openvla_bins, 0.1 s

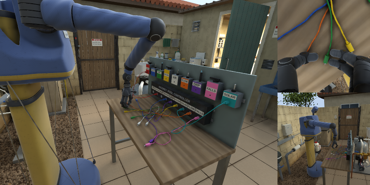R -102 118 1249, -2 94 33, -39 30 -87, 31, tips 0 -27 159, 15 27 161, -15 26 160. Base. Camera 550, 2 -94 -33

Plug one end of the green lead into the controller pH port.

128 127 127 128 128 128 51 128 128 128 128 128 128 128 128 128 128 128 128
